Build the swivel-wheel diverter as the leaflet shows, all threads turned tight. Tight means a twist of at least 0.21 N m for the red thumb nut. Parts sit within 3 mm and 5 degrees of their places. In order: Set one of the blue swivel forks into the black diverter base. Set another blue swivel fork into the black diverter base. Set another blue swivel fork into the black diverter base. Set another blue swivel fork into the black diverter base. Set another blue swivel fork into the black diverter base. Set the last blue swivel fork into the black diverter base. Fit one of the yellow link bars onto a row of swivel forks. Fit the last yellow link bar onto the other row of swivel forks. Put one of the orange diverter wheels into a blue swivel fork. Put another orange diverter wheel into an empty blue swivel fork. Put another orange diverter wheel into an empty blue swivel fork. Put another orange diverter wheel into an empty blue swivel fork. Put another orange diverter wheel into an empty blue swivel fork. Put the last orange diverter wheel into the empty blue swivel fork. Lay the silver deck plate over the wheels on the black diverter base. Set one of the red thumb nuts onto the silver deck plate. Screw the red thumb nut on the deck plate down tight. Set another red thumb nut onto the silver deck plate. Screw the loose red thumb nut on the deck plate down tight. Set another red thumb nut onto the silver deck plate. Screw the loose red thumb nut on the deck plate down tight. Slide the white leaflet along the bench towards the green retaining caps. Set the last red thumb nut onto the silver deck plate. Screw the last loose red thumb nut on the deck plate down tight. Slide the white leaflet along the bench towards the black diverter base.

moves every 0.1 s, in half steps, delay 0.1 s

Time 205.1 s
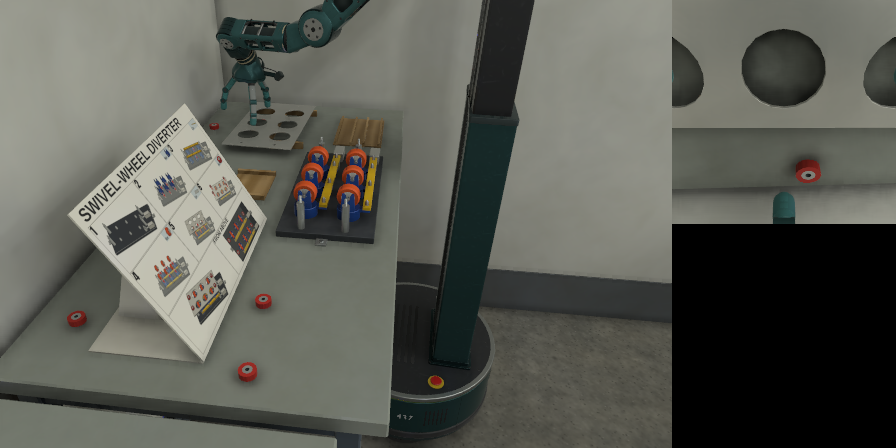C533 R433648624487599502437493423140t500415652i573542652m442534657e491579585

Rm511494499
Rm508496498
Rm507496498
Rm506496497
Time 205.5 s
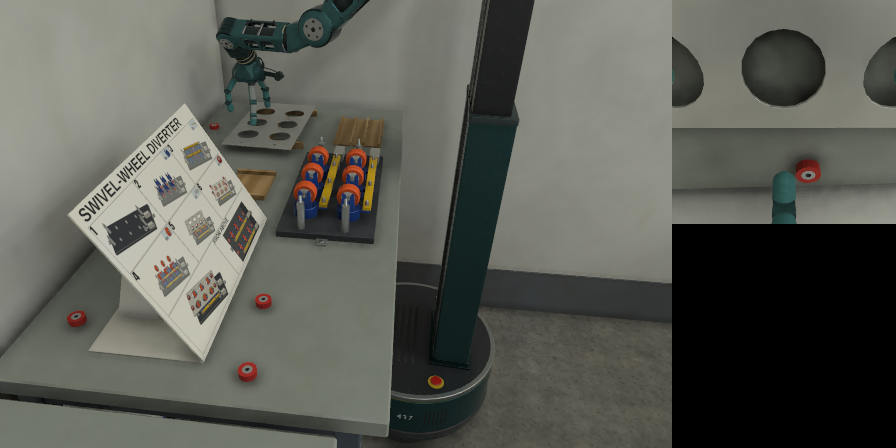C533 R433648624487599502437493423127t500416653i573542652m459524657e491579585

Rm506496497
Rm505497497
hold
R500504500
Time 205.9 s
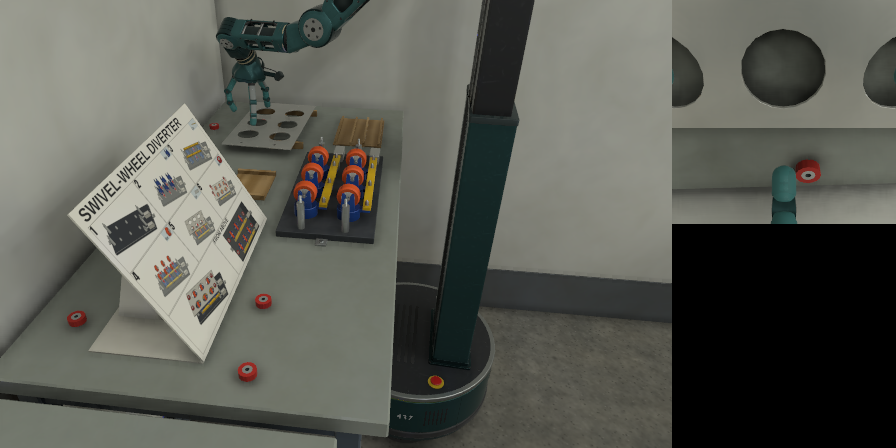C533 R433648624487599502437493423121t500416653i573542652m467519653e491579585

R500522500500500502500
R500538500
R500542500
R500532500
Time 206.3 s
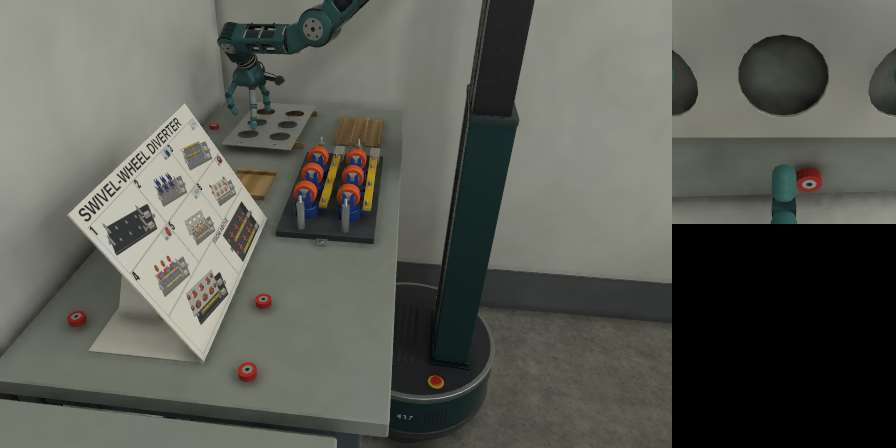C533 R434652624486599502437493423120t500416653i573542652m468518653e490578586

R500518500
hold
hold
hold
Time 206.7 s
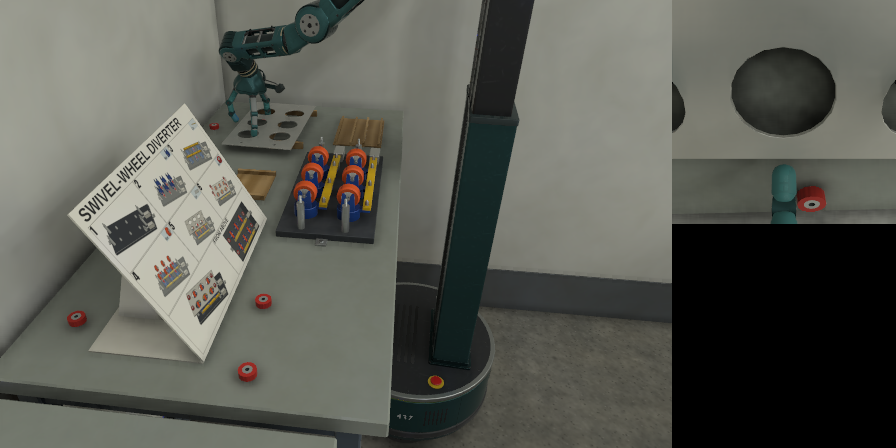C533 R433656624486599502437493423120t500416653i573542652m468518653e489576586

Rt500511500i496498500m504497500
hold
Rt500510500i496498500m504497500
Rt500502500i496498500m505497500
Ri496498500
